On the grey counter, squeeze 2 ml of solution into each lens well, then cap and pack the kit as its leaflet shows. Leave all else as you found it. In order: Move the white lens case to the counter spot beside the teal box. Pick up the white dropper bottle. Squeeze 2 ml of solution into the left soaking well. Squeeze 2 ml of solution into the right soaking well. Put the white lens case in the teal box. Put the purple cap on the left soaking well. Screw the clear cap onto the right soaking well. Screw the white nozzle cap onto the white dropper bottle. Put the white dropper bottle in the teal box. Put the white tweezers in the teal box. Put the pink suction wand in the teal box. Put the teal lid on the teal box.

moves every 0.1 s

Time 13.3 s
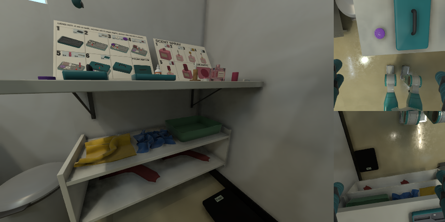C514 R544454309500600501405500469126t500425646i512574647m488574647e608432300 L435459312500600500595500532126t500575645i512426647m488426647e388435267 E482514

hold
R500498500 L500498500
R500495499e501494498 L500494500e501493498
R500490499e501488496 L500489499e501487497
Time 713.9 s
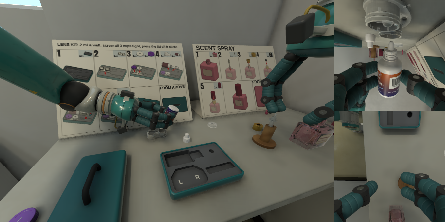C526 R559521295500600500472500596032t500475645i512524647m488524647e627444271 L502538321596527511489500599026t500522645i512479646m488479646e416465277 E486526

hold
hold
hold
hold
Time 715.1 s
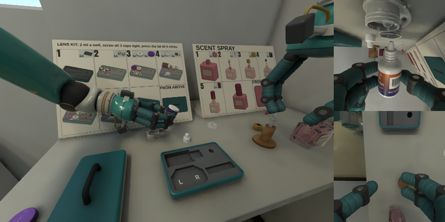C526 R559521295500600500472500596032t500475645i512524647m488524647e627444271 L502538321596527511489500599026t500522645i512479646m488479646e416465277 E486526

hold
hold
hold
hold
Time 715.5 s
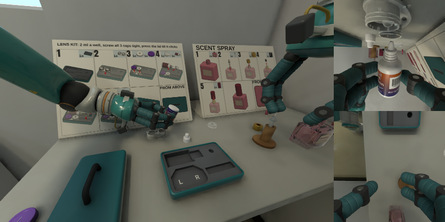C526 R559521295500600500472500596032t500475645i512524647m488524647e627444271 L502538321596527511489500599026t500522645i512479646m488479646e416465277 E486526

hold
hold
hold
hold
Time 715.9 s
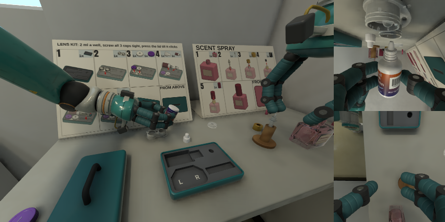C526 R559521295500600500472500596032t500475645i512524647m488524647e627444271 L502538321596527511489500599026t500522645i512479646m488479646e416465277 E486526

hold
hold
hold
hold
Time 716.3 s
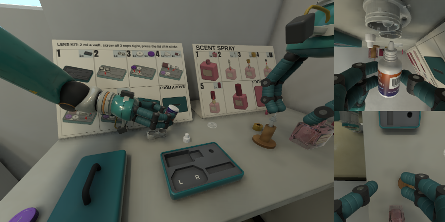C526 R559521295500600500472500596032t500475645i512524647m488524647e627444271 L502538321596527511489500599026t500522645i512479646m488479646e416465277 E486526

hold
hold
hold
hold
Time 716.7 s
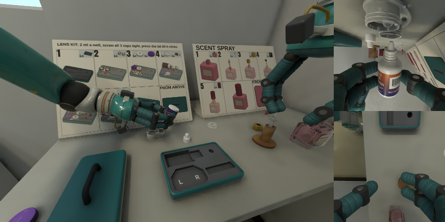C526 R559521295500600500472500596032t500475645i512524647m488524647e627444271 L502538321596527511489500599026t500522645i512479646m488479646e416465277 E486526

hold
hold
hold
hold
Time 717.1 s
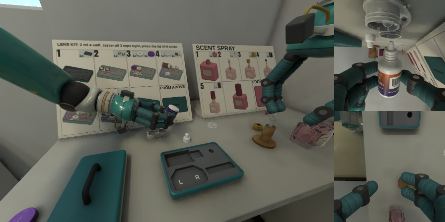C526 R559521295500600500472500596032t500475645i512524647m488524647e627444271 L502538321596527511489500599026t500522645i512479646m488479646e416465277 E486526

hold
hold
hold
hold
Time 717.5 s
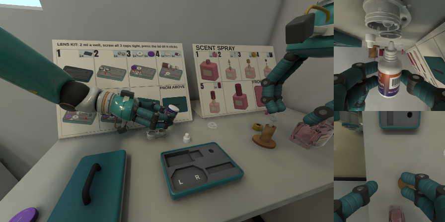C526 R559521295500600500472500596032t500475645i512524647m488524647e627444271 L502538321596527511489500599026t500522645i512479646m488479646e416465277 E486526

hold
hold
hold
hold
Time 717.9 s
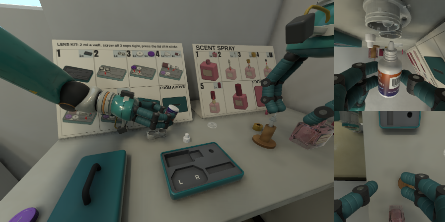C526 R559521295500600500472500596032t500475645i512524647m488524647e627444271 L502538321596527511489500599026t500522645i512479646m488479646e416465277 E486526

hold
hold
hold
hold
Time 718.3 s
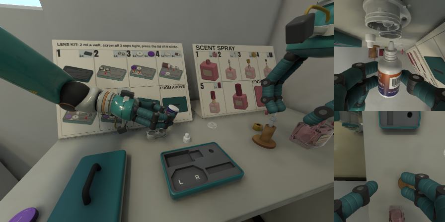C526 R559521295500600500472500596032t500475645i512524647m488524647e627444271 L502538321596527511489500599026t500522645i512479646m488479646e416465277 E486526

hold
hold
hold
hold
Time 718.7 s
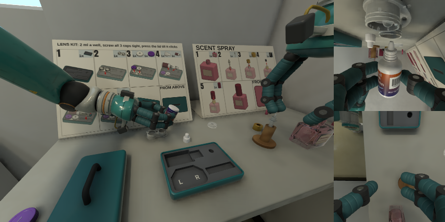C526 R559521295500600500472500596032t500475645i512524647m488524647e627444271 L502538321596527511489500599026t500522645i512479646m488479646e416465277 E486526

hold
hold
hold
hold
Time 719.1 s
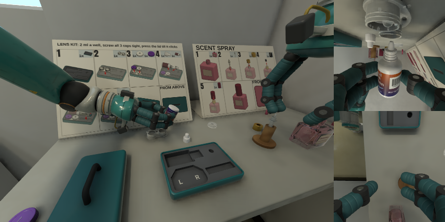C526 R559521295500600500472500596032t500475645i512524647m488524647e627444271 L502538321596527511489500599026t500522645i512479646m488479646e416465277 E486526

hold
hold
hold
hold
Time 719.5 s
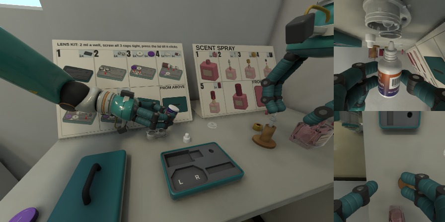C526 R559521295500600500472500596032t500475645i512524647m488524647e627444271 L502538321596527511489500599026t500522645i512479646m488479646e416465277 E486526

hold
hold
hold
hold
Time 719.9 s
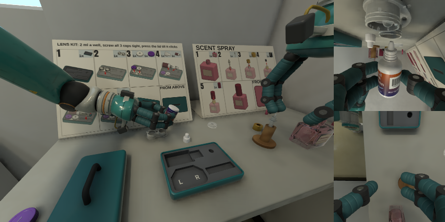C526 R559521295500600500472500596032t500475645i512524647m488524647e627444271 L502538321596527511489500599026t500522645i512479646m488479646e416465277 E486526

hold
hold
hold
hold
